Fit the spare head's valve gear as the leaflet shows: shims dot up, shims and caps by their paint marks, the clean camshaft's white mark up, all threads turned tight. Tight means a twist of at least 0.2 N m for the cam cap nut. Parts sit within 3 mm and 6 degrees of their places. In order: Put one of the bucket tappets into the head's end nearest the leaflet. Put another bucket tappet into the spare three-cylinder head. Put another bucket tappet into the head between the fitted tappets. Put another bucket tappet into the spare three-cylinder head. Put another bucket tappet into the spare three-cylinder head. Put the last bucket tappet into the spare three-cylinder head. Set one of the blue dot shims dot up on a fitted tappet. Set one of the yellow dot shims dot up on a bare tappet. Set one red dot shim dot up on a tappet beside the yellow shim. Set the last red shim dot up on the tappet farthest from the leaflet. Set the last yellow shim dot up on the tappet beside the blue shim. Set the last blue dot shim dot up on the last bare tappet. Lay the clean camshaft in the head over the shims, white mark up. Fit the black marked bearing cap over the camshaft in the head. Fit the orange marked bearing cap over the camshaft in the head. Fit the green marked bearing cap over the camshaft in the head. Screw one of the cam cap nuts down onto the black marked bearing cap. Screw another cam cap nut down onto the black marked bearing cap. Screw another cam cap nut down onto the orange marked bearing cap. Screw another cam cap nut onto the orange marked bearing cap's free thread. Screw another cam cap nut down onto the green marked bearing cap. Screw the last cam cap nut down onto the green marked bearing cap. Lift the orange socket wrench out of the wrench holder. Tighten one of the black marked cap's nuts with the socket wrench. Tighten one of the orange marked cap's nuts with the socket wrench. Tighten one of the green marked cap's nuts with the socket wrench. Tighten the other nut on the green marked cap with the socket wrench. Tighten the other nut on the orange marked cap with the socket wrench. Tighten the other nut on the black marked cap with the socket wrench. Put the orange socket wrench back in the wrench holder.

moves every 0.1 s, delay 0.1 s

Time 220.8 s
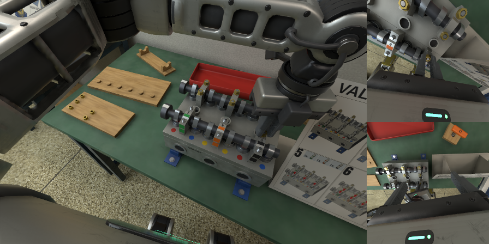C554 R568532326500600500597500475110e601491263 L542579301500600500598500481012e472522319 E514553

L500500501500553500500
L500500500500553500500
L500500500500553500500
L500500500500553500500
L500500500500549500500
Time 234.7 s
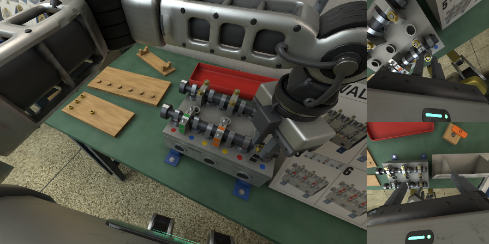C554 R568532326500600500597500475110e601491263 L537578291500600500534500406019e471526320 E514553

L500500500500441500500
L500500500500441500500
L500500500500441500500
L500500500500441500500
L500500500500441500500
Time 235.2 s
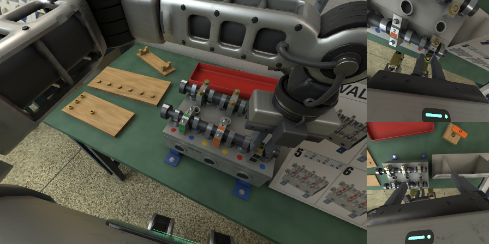C554 R568532326500600500597500475110e601491263 L537578291500600500599500487019e471524319 E514553

L500500500500442500500
L500500500500442499500
L500500500500441499500
L500500500500441500500e500491499
L500500500500441500500
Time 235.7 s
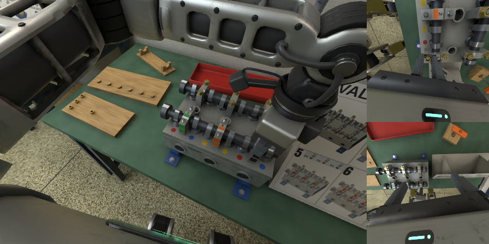C554 R567532326500600500597500475110e601491263 L537578291500600500558500582019e470523319 E514553

L500500500500441500500
L500500500500441500500
L500500500500441500500
L500500500500442500500
L500500500500442500500
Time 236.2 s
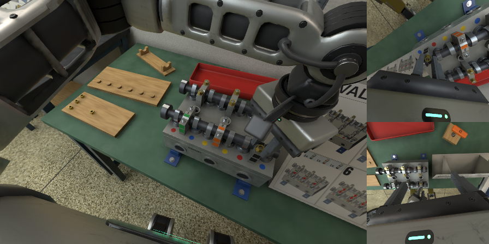C554 R568532326500600500597500475110e601491263 L537578291500600500454500589019e471519319 E514553

L500499500500441500500
L500500500500441500500
L500500500500441500500
L500500500500445500500
L500500500500466500500
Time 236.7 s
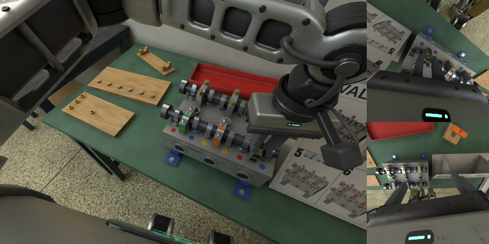C554 R568532326500600500597500475110e601491263 L537578291500600500400500500019e471516318 E514553

L500500500500488500500
hold
hold
L500500500500500500489
hold
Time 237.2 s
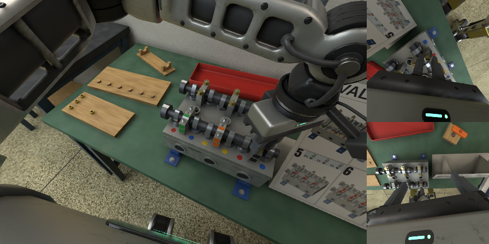C554 R568532326500600500597500475110e601491263 L537578292500600500405500470019e471515318 E514553

hold
hold
L500500500500504500500
L500500500500524500500
L500500500500546500500
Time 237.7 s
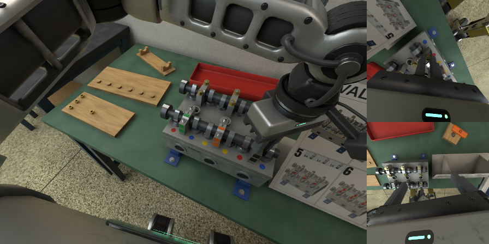C554 R568532326500600500597500475110e601491263 L537578292500600500403500476012e471515318 E514553

L500500500500557500500
L500500500500559500500
L500500500500558500500
L500500500500558500500
L499500500500559500500
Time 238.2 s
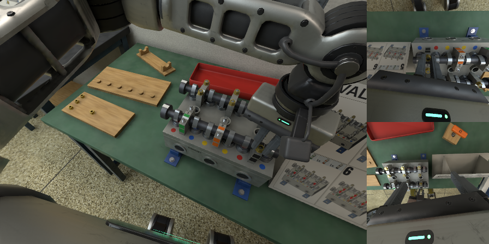C554 R567532326500600500597500475110e600491263 L537578291500600500430500572012e471518319 E514553

L499500500500559500500
L499500500500559500500
L499500500500559500500
L499500500500559501500
L499500500501559501500
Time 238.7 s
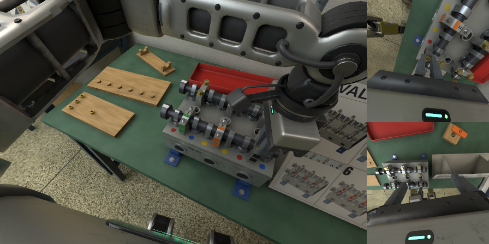C554 R567532326500600500597500475110e600491263 L537578291500600500532500595012e470521319 E514553

L499500501501558500500
L499500501500558500500
L499500501500559500500
L500500501500559501500
L500500501500559501500
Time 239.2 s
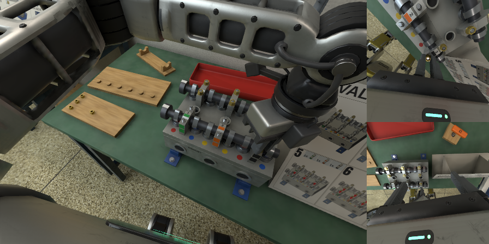C554 R567532326500600500597500475110e600491263 L537578291501600500599499515012e470523320 E514553

L500500501500558500500
L500500501500558500500
L500500501501559500500
L500500501501559499500
L500500501500559500500
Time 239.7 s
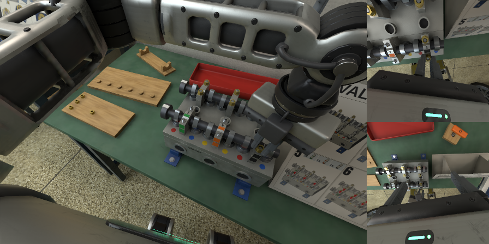C554 R568532326500600500597500475110e601491263 L537578291500600500559500420012e471525320 E514553

L500500501500559500500
L500500500500555500500
L500500500500534500500
L500500500500513500510
L500500500500502500507
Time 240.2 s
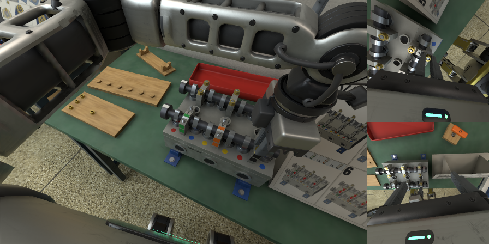C554 R568532326500600500597500475110e601491263 L537578291500600499479500402014e470526320 E514553

L500500500500496500500
L500500500500475500500
L500500500500454500500
L500500500500444500500
L500500500500442500500
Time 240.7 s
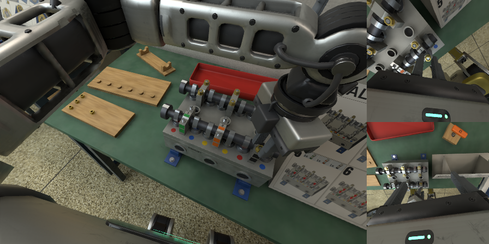C554 R568532326500600500597500475110e601491263 L537578291500600500524500403019e470526320 E514553

L500500500500441500500
L500500500500441500500
L500500500500441500500
L500500500500441500500
L500500500500441500500
